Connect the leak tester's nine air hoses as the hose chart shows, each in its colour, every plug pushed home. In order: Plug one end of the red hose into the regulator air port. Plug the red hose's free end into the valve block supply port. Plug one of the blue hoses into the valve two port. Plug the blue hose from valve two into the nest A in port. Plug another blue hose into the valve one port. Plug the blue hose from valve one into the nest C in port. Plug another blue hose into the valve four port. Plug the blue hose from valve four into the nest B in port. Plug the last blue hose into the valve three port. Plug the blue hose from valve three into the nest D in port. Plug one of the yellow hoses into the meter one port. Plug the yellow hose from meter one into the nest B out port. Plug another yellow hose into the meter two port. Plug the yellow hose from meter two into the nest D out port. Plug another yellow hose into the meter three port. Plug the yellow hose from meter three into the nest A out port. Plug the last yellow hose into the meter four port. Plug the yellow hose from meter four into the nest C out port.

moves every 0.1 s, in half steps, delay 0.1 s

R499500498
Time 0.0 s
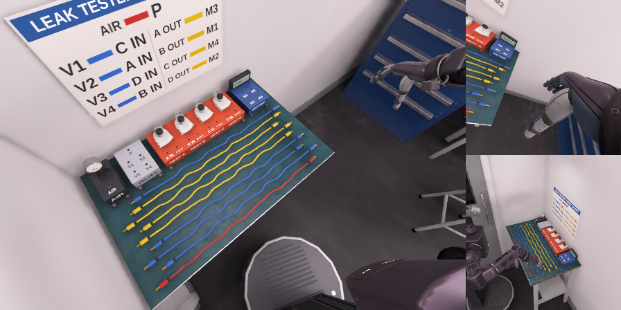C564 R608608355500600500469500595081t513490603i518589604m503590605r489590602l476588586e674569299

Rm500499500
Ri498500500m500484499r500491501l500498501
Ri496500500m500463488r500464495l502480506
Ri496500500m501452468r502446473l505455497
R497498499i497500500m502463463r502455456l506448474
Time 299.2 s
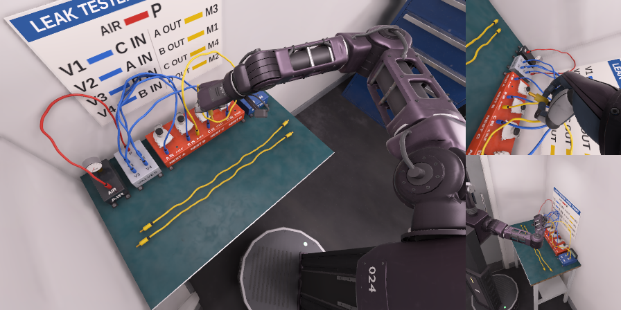C564 R488615345479588542407496463000t515530589i516549592m506537553r492535548l483531547e581575351

R546450554522472510500e536342468
R548456557520474511500e523352454
R549468559521474512500e491364447
R546486558523474512500e476402456
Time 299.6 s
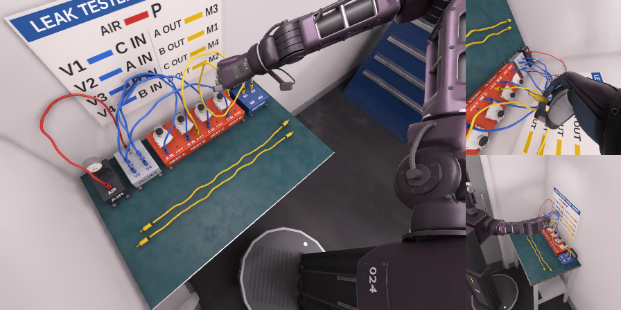C564 R498605357465579550417497445000t515530589i516549592m506537553r492535548l483531547e589540345

R545514554521474512500e484466485
R542552549516474510500e501530517
R538582544513478509500e507570534
R529598535510482508500e504588538
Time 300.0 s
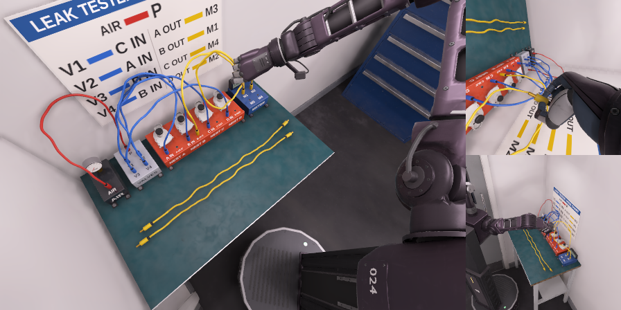C564 R507611369449568552429499430000t515530589i516549592m506537553r492535548l483531547e587531342

R522602529509486509500e500590533
R518600525508488507500
R514602526508488507500
R507602530509488509500
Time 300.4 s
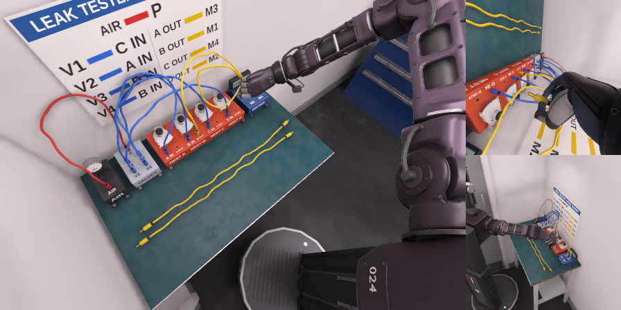C564 R512632376439562549437499423000t515530589i516549592m506537553r492535548l483531547e587549349

R495598533509492509500
R479594536509496511500
R468580532509498509500
R468558526506500508500
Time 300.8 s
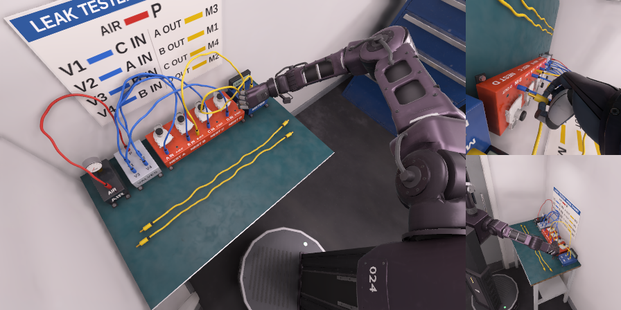C564 R508655384431553549442500418000t515530589i516549592m506537553r492535548l483531547e584582350

R473536517504502505500
R484516507
R494504501
hold
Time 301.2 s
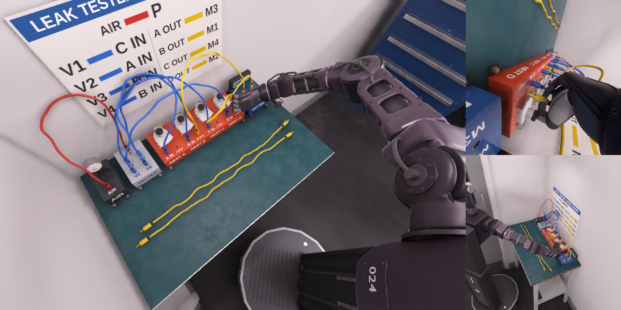C564 R505660387430551550442500419000t515530589i516549592m506537553r492535548l483531547e581591348

hold
hold
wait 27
R501502497502500510500
R501506497505500520500
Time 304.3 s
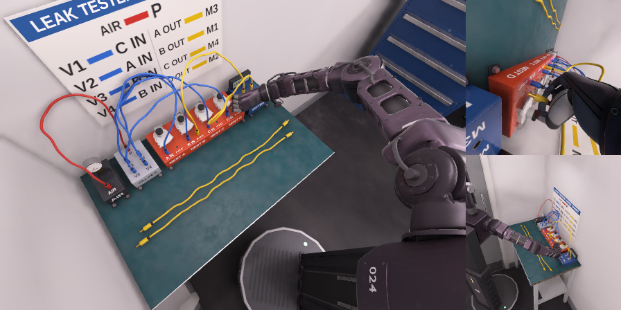C564 R505660387429550550442500419000t515530589i516549592m506537553r492535548l483531547e581592347

R501508497506500522500
R501510497506500522500
R501512497504500514500
R500516496
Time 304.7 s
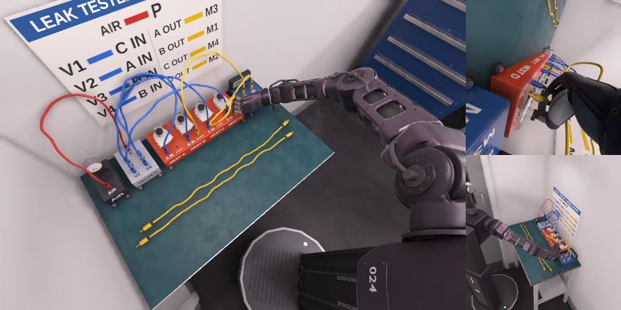C564 R505662387423537552442494419000t515530589i516549592m506537553r492535548l483531547e580600344

R498512496
hold
hold
R501502497
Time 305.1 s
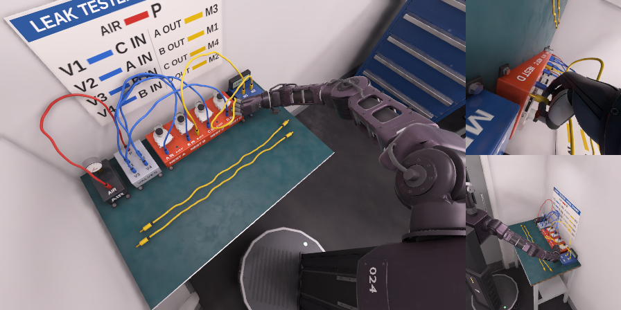C564 R505663386422536552442494418000t514530589i515549592m506537553r492535548l483531547e579602343

hold
hold
hold
hold
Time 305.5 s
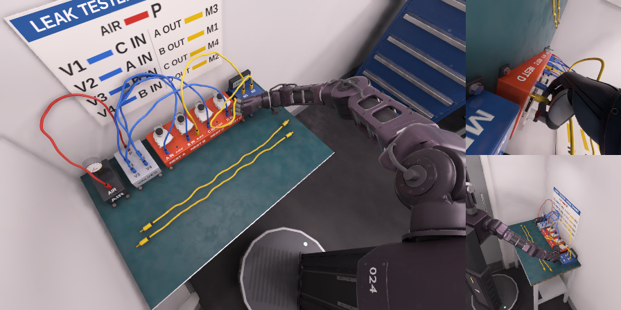C564 R505663386422536552442494418000t514530589i515549592m506537553r492535548l483531547e579602343

hold
R501504497495500494500
R503508497486500489500
R504510498479500488500
R502512499476500491500
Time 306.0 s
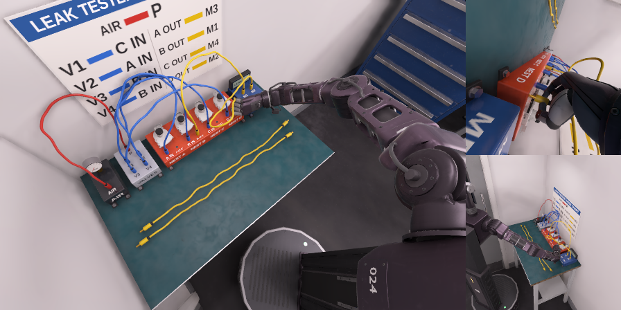C564 R505664386424542549442491419000t513530589i515549592m506537553r492535548l483531547e578601344

R500512500481500498500
R504516498488500503500
R504520498495500509500
R503522497500502513500
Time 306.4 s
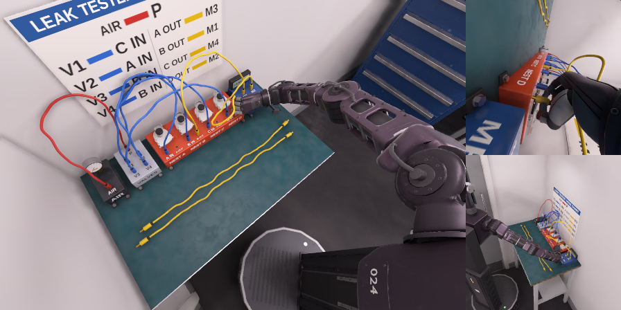C564 R505665387424547544442481420000t512531589i515549592m506537553r492535548l483531547e573604342

R502522495e445550461
R502522495501500502500e462532474
Re483514488
hold
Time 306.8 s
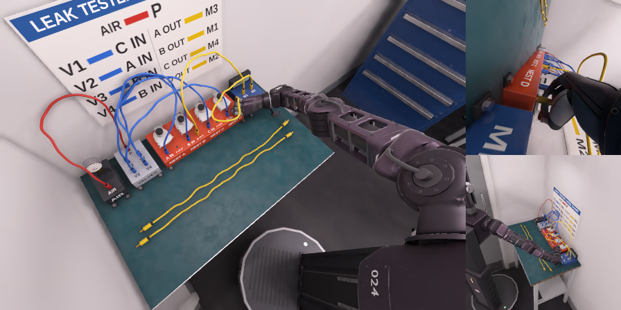C564 R505667386421542545443478421000t510531588i515549592m506537553r492535548l483531547e564613336

hold
hold
hold
hold
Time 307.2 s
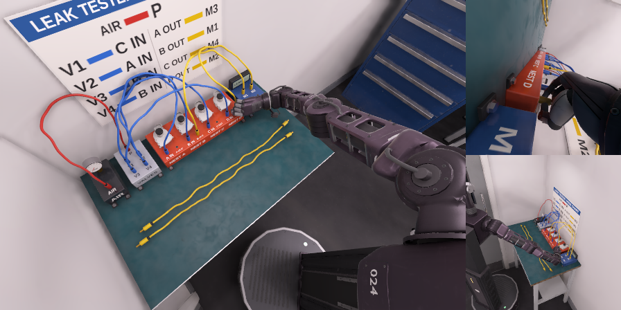C564 R505667387421542545443478421000t510531588i515549592m506537553r492535548l483531547e564613336

hold
hold
hold
hold
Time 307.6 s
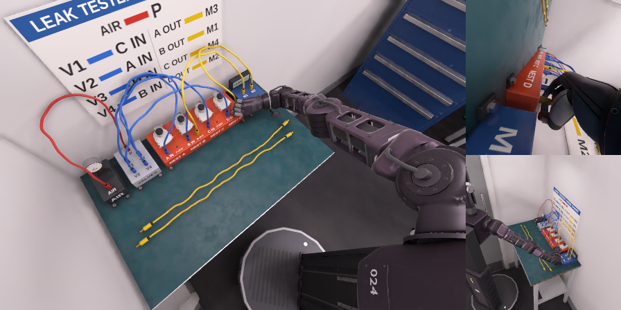C564 R505667387421542545443478421000t510531588i515549592m506537553r492535548l483531547e564613336

hold
hold
hold
R501504497t506509496i503486491m500499507r500499506l499502503e513496505
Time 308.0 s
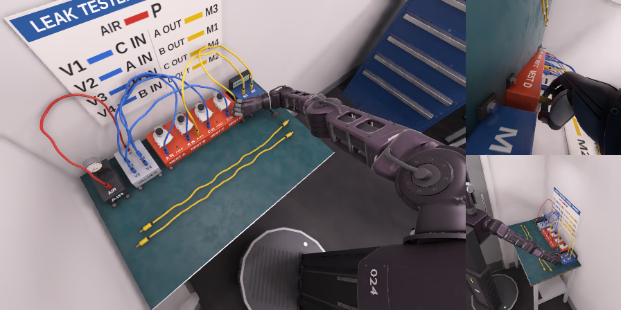C564 R505667387421542545443478421000t510531588i515549592m506537553r492535548l483531547e564613336

R502500499t505490504i499507500r500499507e533486514
R507500497506500495500t506489504i499509499r500499507l499502503
R516496491512500488500t506488504i499509499m500500504r500500505
R527490481518500483500t501496500r499500506
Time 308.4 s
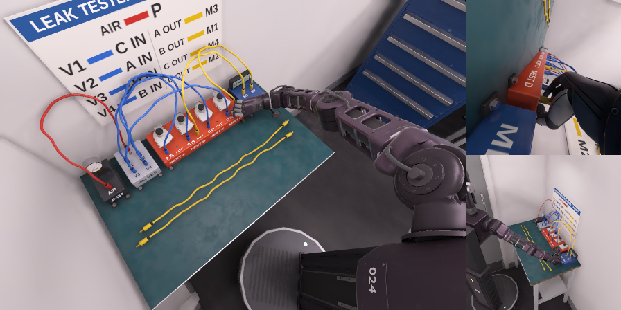C564 R506668387422543546442482420010t515524591i514556591m506536560r492534554l482533550e571610339

R536482473522500481500i500499500r500500502
R548468460518498485500t498503499r500500499
R558456449509498491500i500497500r500500498
R562450439
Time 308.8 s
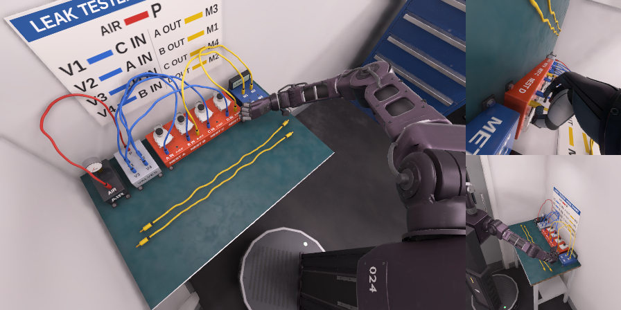C564 R515663381428545552441499419012t515522591i514557591m506536562r492534557l482533551e588593346

R560452435500498500500r500500499
R558456434498498501500
R554460436
R545466449
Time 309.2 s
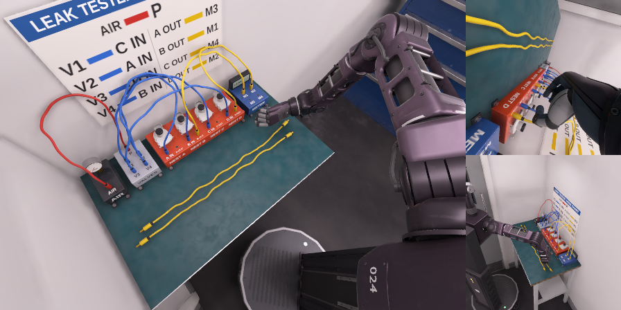C564 R529653366428546551442500419010t515523591i514556591m506536562r492534556l482533551e580565351

R535474462501500502500e495470498
R519484478e506490499
hold
hold
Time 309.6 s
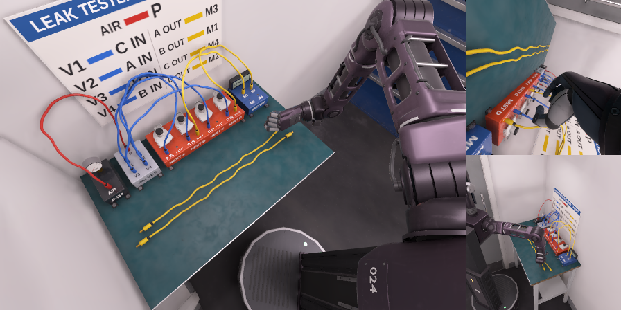C564 R534649361428546552442500419010t515523591i514556591m506536562r492534556l482533551e579561351

R499500498
hold
R499500494
R499502487495496498500
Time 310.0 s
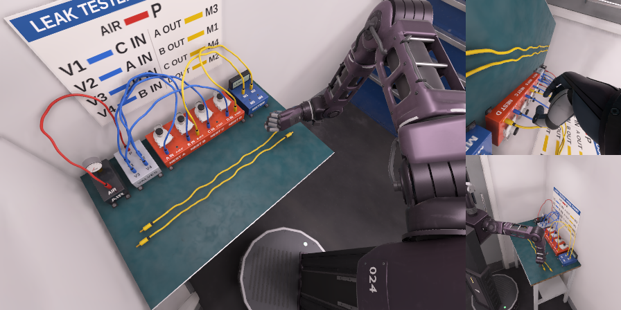C564 R534649361428546552442500419010t515523591i514556591m506536562r492534556l482533551e579561351

R498504477489492496500
R497504464486490493500e511502499
R496506453481486493500e515504500
R498508442476482491500e515506500
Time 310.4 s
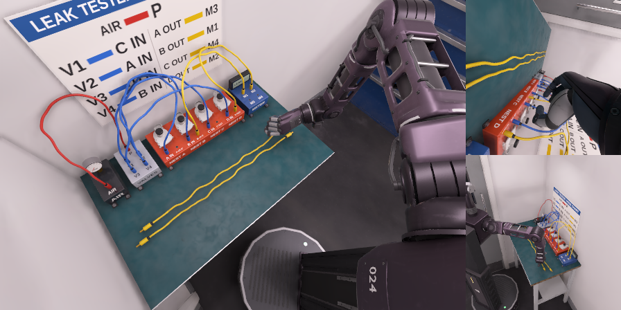C564 R533651353426553541448493415010t515523591i514556591m506536562r492534556l482533551e580561351

R502512431474478487500e517502499
R503510424475474485500e517504499
R505512419476470482500e517506499
R507512415477468480500e517508499
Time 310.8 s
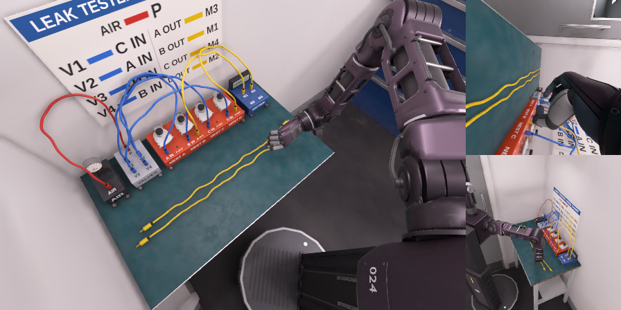C564 R534654337427566517463482409010t515523591i514556591m506536562r492534556l482533551e584561351

R508514417483468477500e519514498
R509514423489468476500e517510499
R507516429496468477500e511514499
R503516439503470479500e513520499
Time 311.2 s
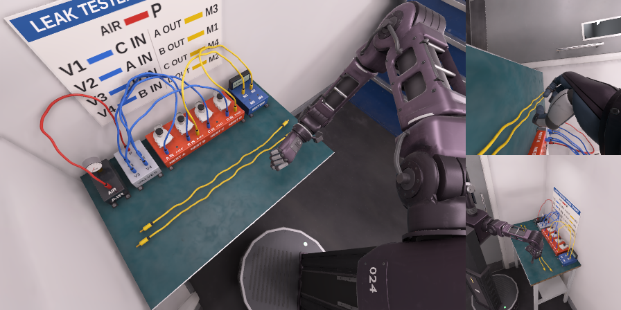C564 R536657322436577497479479405010t515523591i514556591m506536562r492534556l482533551e587563351

R492518453511474482500e509522500
R478516466518480487500
R464514479525490493500
R448506491529502500500
